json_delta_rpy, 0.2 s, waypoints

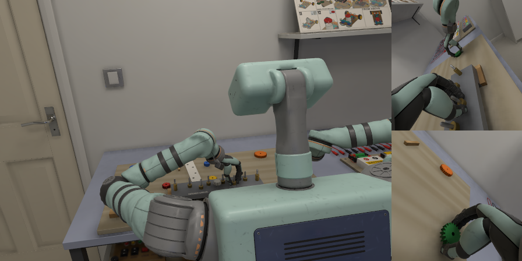R 510 -262 851, 0 0 -100, 97 -25 0, 39, tips 13 13 105, 20 65 106, 6 64 105. L 462 21 890, -1 -7 -100, -45 89 -6, 10, tips 12 -30 104, 21 -52 105, 5 -52 105. Base. Camera -299 228 1382, 93 -11 -36, -14 -99 -6

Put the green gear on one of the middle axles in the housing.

{"right": {"position": {"x": 1.5, "y": 0.0, "z": 0.4}, "rotation": {"roll": -0.1, "pitch": 0.0, "yaw": -0.5}, "grip": 0.28, "thumb": {"thumb_x": 0.5, "thumb_y": 10.5, "thumb_z": -1.5}, "index": {"index_x": -0.4, "index_y": -4.7, "index_z": -1.0}, "middle": {"middle_x": 0.0, "middle_y": -4.2, "middle_z": -1.0}}, "left": {"position": {"x": 0.0, "y": 0.0, "z": 15.0}, "rotation": {"roll": 0.1, "pitch": -0.2, "yaw": 0.0}, "grip": 0.33, "thumb": {"thumb_x": 0.0, "thumb_y": 9.6, "thumb_z": -0.1}, "index": {"index_x": -0.9, "index_y": -6.0, "index_z": 0.0}, "middle": {"middle_x": 0.0, "middle_y": -6.0, "middle_z": 0.0}}, "base": {"forward": 0.1, "left": -0.9, "turn_left": 0.0}}
